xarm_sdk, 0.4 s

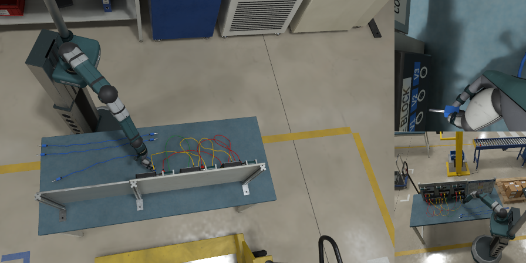R 612 -411 957, 85 -36 -38, -42 -5 -90, 1, tips 16 35 124, 19 58 126, 6 45 62. Base. Camera 773 -864 2802, 3 38 -92, 98 19 11
arm.set_servo_cartesian([611.6, -411.2, 957.2, -112.8, -11.1, -108.3])
arm.set_gripper_position(13)
arm.move_thumb(16.3, 35.3, 124.2)
arm.move_index(19.5, 58.2, 125.9)
arm.move_middle(6.4, 45.3, 62.0)
base.move(0.0, 0.0, 0.0)

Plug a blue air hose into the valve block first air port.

arm.set_servo_cartesian([645.2, -414.1, 952.4, -112.8, -10.9, -107.3])
arm.set_gripper_position(0)
arm.move_thumb(22.3, 69.5, 107.1)
arm.move_index(23.4, 23.9, 106.8)
arm.move_middle(6.4, 45.3, 63.0)
